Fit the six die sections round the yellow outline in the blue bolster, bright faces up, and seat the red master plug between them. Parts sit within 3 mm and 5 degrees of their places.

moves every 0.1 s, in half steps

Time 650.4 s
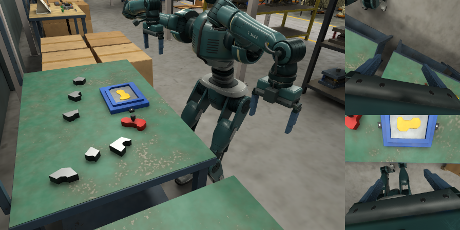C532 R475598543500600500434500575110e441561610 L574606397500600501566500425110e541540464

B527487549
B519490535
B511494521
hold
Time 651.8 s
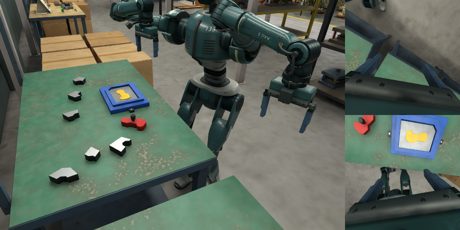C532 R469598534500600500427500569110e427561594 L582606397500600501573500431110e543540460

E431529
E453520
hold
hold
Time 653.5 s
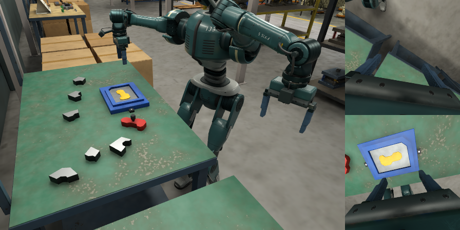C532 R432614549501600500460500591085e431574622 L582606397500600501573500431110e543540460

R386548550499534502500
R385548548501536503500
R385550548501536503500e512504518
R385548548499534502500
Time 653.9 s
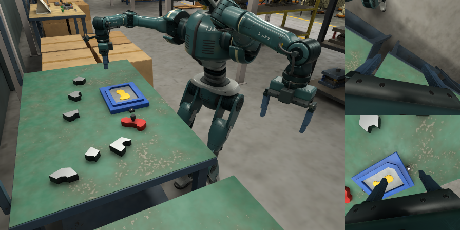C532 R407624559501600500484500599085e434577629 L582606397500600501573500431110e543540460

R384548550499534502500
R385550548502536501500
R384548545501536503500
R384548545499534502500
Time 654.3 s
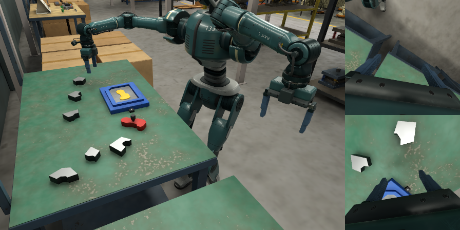C532 R383634569501600500510500599085e433579627 L582606397500600501573500431110e543539460

R386544546499534502500
R399530540501530503500
R415516531501526503500
R438520521501518503500
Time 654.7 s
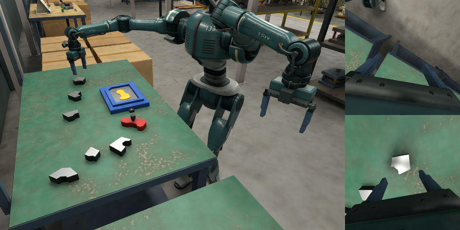C532 R365640577501600500529499596085e429581616 L582606397500600501573500431110e543539460

R461530513499512502500
R480528503
R492520499
R499510497
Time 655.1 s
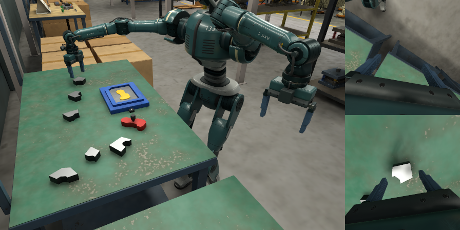C532 R359646579501600500534500594085e427583611 L582606397500600501573500431110e543539460

R501504498
hold
hold
hold
R497512497499502502496
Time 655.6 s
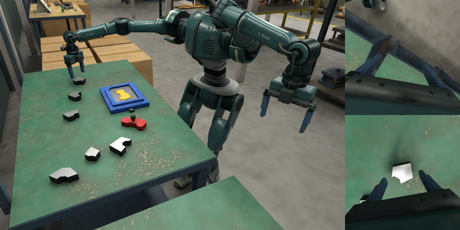C532 R359646579500600500534500594085e427584611 L582606397500600501573500431110e543539460

R495522496
R497530497
R499532497502500501500
R498530499
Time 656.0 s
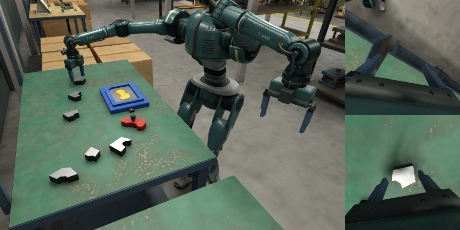C532 R359653578499600500535500594081e427586609 L582606397500600501573500431110e543539460

R498526499
R500518500
R500510500500500500460
R500504500500500500460
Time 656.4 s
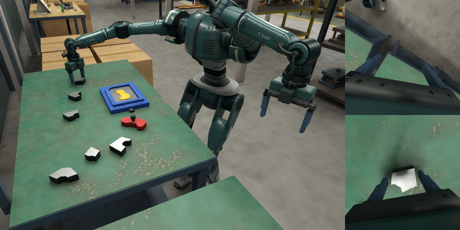C532 R358656578499600500535500594081e427587608 L582606397500600501573500431110e543539460

R500500500500500500460
R500500500
hold
hold
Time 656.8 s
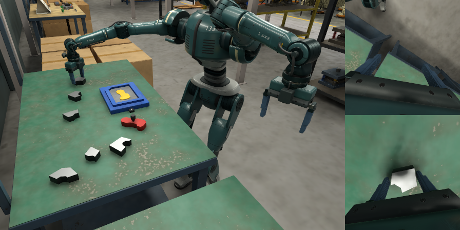C532 R358656578499600500535500594067e427588608 L582606397500600501573500431110e543539460

R501500498500500500460
R501500498500500500490
R501498498500500500490
R501492498500500500490e499490502
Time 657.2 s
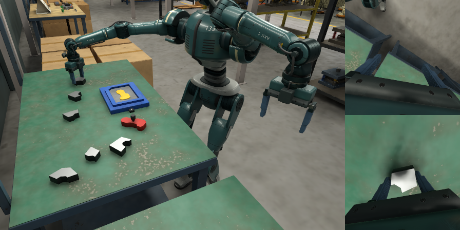C532 R358656578499600500535500594065e427587608 L582606397500600501573500431110e543539460

R501482498e499484504
R500458500
R502436501
R515422495500504500500
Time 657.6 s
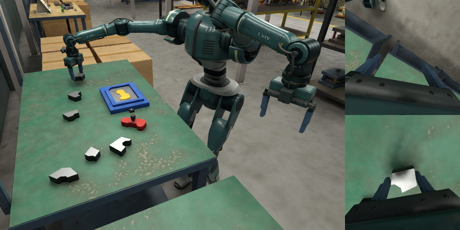C532 R359647578499600500535500594065e427584610 L582606397500600501573500431110e543540460

R533426487500510500500
R555444479500516500500
R578466470498522499500
R599484461498528499500
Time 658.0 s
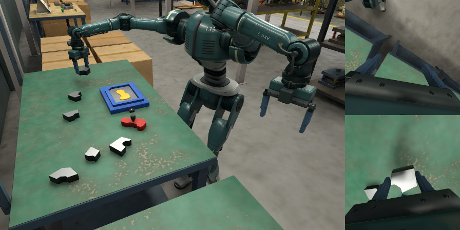C532 R372638573499600500547500588065e430579620 L582606397500600501573500431110e543540460

R612494455500534500500
R619496454500534500500
R618496456498534499500
R618496456498534499500
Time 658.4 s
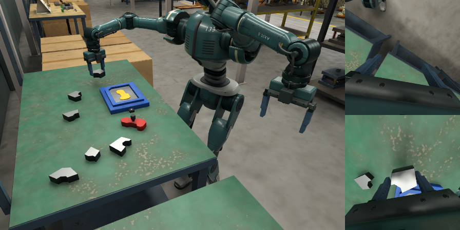C532 R397637564499600500568501574065e434579630 L582606397500600501573500431110e543540460

R619498454499534497500
R619498452501534498500
R614498454500534500500
R604498459498530499500e489496485
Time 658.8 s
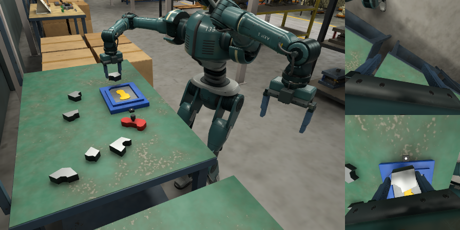C532 R421638555499600500584501555065e435580630 L582606397500600501573500431110e543540460

R586502467498526499500e490496481
R563516475499518497500e490500481
R541530484501512498500
R521528491
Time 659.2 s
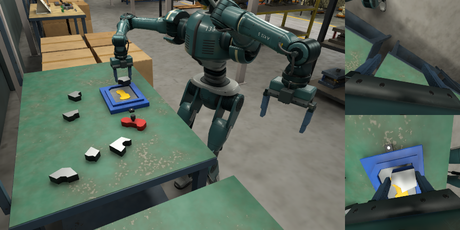C532 R432641551500600500589500545065e433580626 L582606397500600501573500431110e543540460

R507516498
R502506501
R500500500
hold
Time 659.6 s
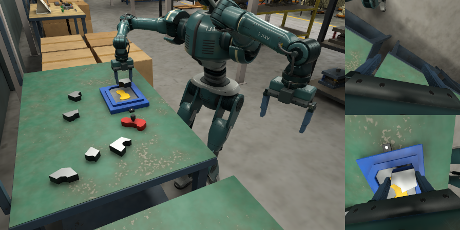C532 R433644551500600500590500544065e432581626 L582606397500600501573500431110e543540460

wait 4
R498498499
R496500499499502497500
R496502499
R498504499501500498500
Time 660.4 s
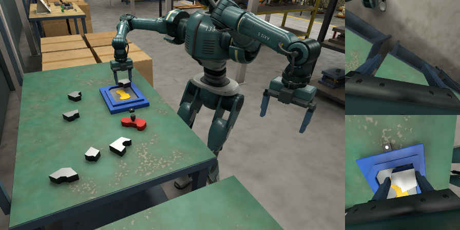C532 R432645551501600500590499543065e432581626 L582606397500600501573500431110e543540460

R503506499
R503506499
R500506500
R499506502
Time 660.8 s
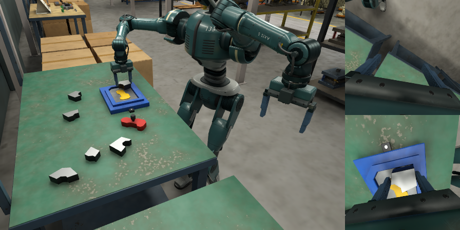C532 R433647550501600501590499544065e432581625 L582606397500600501573500431110e543540460

R500508500
R500508500
R500506500
R502502501
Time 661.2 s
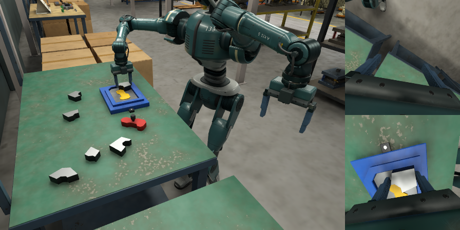C532 R433650551501600501590498544065e432582625 L582606397500600501573500431110e543540460

R500500500
hold
hold
R500496500
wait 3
R500500500500500500510
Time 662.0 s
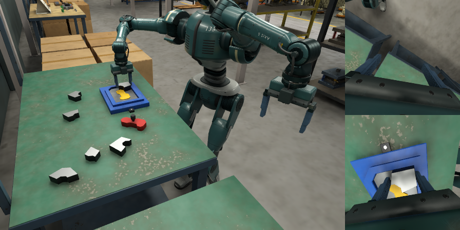C532 R433650550501600501590499544066e432582625 L582606397500600501573500431110e543540460

R500500500500500500507
hold
hold
R500498500
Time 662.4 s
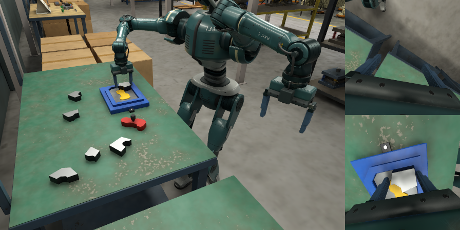C532 R433650550501600501590499544072e432582625 L582606397500600501573500431110e543540460

R502488501
R502474501
R500462500
R494458498500502500511
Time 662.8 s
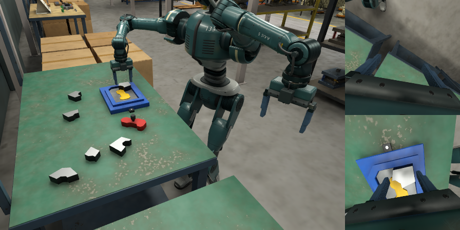C532 R433644551501600500590499544073e432581626 L582606397500600501573500431110e543540460

R481466493500508500500
R462480487500518500500
R437492480500530500500
R416498474499538502500
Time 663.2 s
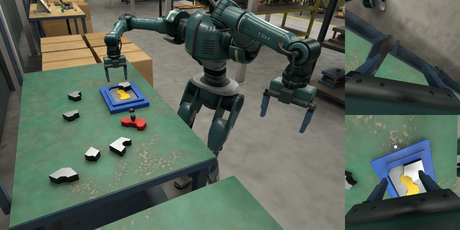C532 R425640548501600500595499532083e431580623 L582606397500600501573500431110e543540460

R399500467499546502500
R388502463501552503500
R383502463501554503500e478496434
R383500463499554502500
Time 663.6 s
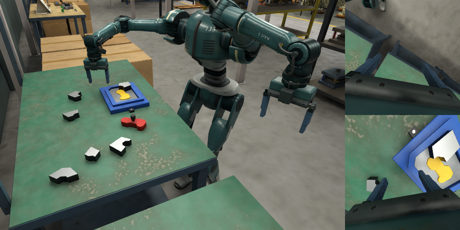C532 R402640540501600500600499496083e427581611 L582606397500600501573500431110e543540460

R383498463499554504500
R389502466501550503500
R401502468501544503500
R420506473500536504500
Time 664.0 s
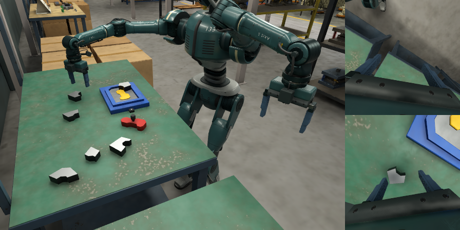C532 R379640533501600500592499461083e425581593 L582606397500600500573500431110e543540460

R444522483500526504500
R467534491499516502500
R484530496
R494518498
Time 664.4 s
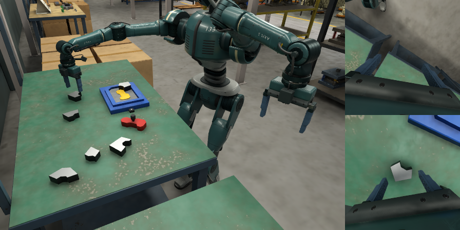C532 R371645530501600500586499449083e425584582 L582606397500600501573500431110e543540460

R498508499
R500504500
hold
hold
hold
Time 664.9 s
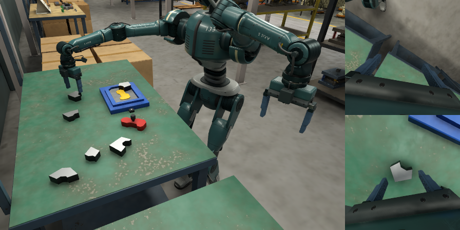C532 R371646530500600500586500449083e425584582 L582606397500600501573500431110e543540460

R500510500500500500496
R499522497502500501500
R499530497
R501530498
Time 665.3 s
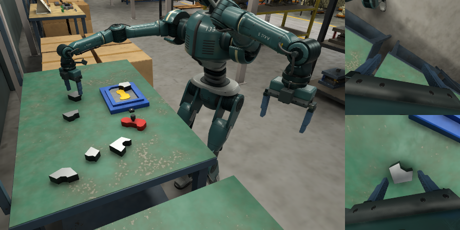C532 R371650530500600501586500449079e426586581 L582606397500600501573500431110e543540460

R500530500
R500526500
R500516500
R500510500500500500460
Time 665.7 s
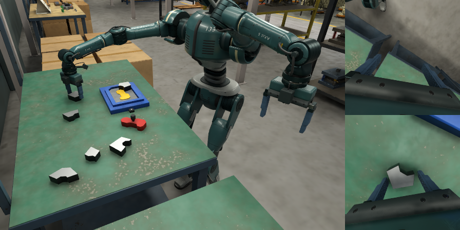C532 R371655530500600500586500449079e426589580 L582606397500600501573500431110e543540460

R500504500500500500460
R500502500500500500460
R500500500500500500460
R500500500500500500490
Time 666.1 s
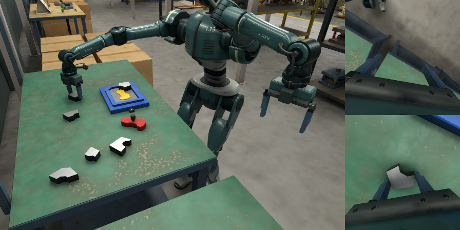C532 R371656530500600501586500449063e426589580 L582606397500600501573500431110e543540460

R500500500500500500490
R500498500500500500490
R500492500
R500480500
R500456500
R501436498499498502500
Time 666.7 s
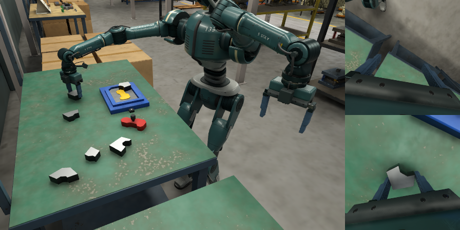C532 R371653530500600501586500449063e426587581 L582606397500600501573500431110e543540460

R510424497499490502500
R523426496500480500500
R538444496501464498500
R553466495499448497500
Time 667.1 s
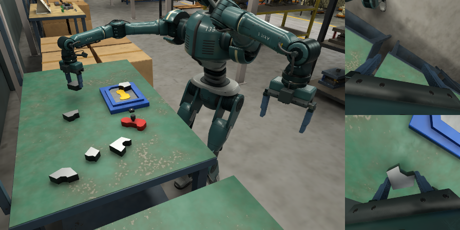C532 R374640529499600500591501458063e425581587 L582606397500600501573500431110e543540460

R567484494498436499500
R576492493500428500500
R583496491501424498500
R583498491501424498500
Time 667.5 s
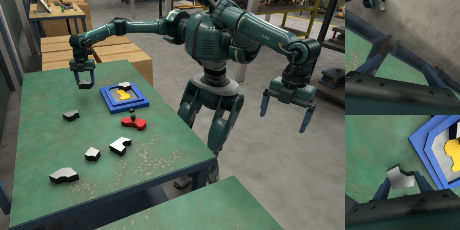C532 R391637528499600500599501512063e425580596 L582606397500600501573500431110e543540460

R583498491501422498500e501492524
R580496492501422498500
R580496492501424498500
R580498492501424498500
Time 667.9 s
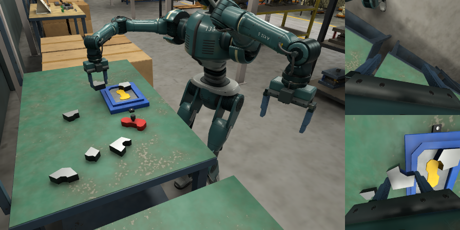C532 R406637527499600500581501559063e425580601 L582606397500600501573500431110e543540460

R581496491501424498500
R581496491499424497500
R580496492499424497500
R580496492501424498500
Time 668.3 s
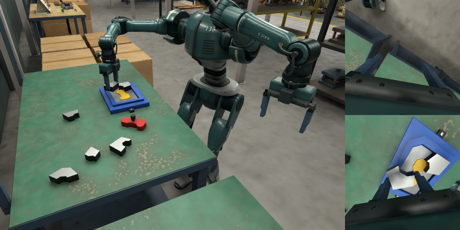C532 R425638525500600500530500595063e425580601 L582606397500600501573500431110e543540460

R580496492500424500500
R580496492500424500500e498492484
R571496493500434500500
R559496493501446498500
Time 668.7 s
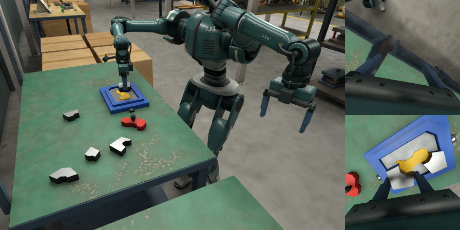C532 R442637524499600500477500597063e425580598 L582606397500600501573500431110e543540460

R540500496501460498500
R527504497500474500500
R513508499500488500500
R504510500
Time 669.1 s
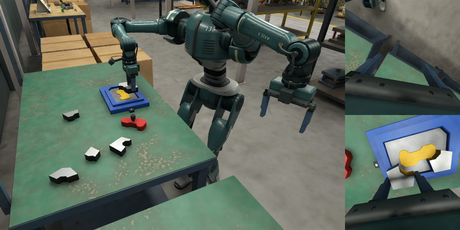C532 R448639523500600500456500590063e425580595 L582606397500600501573500431110e543540460

R500506500
hold
hold
R500496500
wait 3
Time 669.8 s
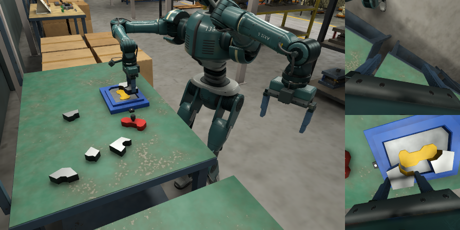C532 R448640523500600500457500590063e425581595 L582606397500600501573500431110e543540460

R502498501498500499500
R502500501496500500500
R502502501496500500500
R500504500
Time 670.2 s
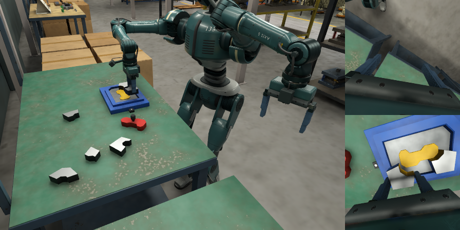C532 R448641524500600498457502590063e425581596 L582606397500600501573500431110e543540460

R500506500498500499500
R500506500
R502506501
R502506501
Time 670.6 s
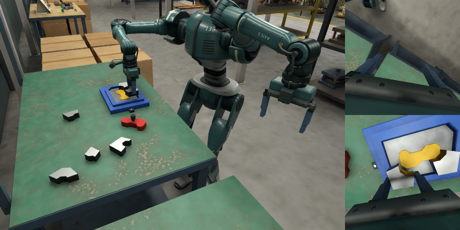C532 R448643524500600497457502590063e425582597 L582606397500600501573500431110e543540460

R500508500
R500508500
R500506500
R502506501
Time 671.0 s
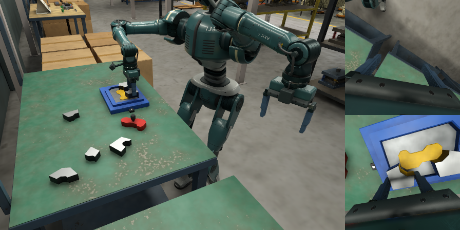C532 R448646523500600497457502590063e425583597 L582606397500600501573500431110e543540460

R502508501
R500508500
R500506500
R500506500
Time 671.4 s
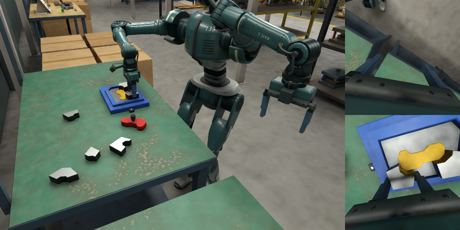C532 R448648524500600497457502590063e425584597 L582606397500600501573500431110e543540460

R500506500
R500506500
R502506501
R502504501
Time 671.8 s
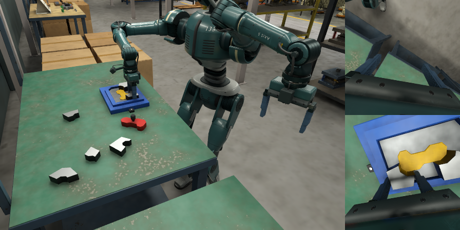C532 R448650524500600497457502590063e425585596 L582606397500600501573500431110e543540460

hold
hold
R500496500500500500500
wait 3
R500500500500500500510
R500500500500500500507
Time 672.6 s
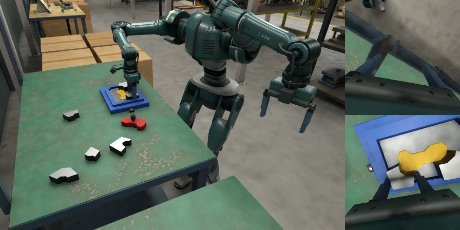C532 R448650524500600497457502590067e425585596 L582606397500600501573500431110e543540460

hold
hold
R500498500
R500488500
R500474500
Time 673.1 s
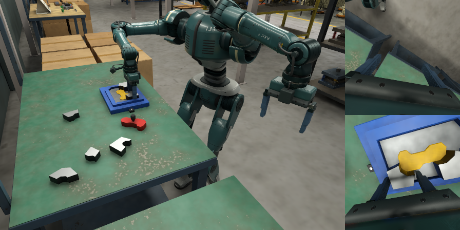C532 R448649523500600498457502590070e425585596 L582606397500600501573500431110e543540460

R500454500
R500436500
R500418500
R500418500
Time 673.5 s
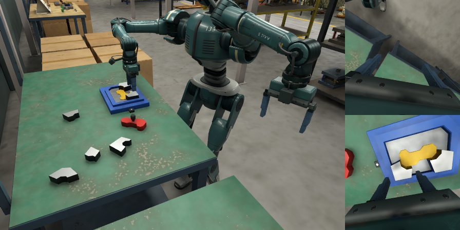C532 R448636524500600497457502590070e425580597 L582606397500600501573500431110e543540460

R501444498
R500474500
R500492500
hold
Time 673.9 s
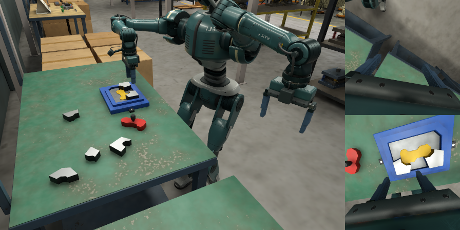C532 R448628524500600498456502590070e425577597 L582606397500600501573500431110e543540460

hold
B500500499
B500501494
B499503486
B499506477
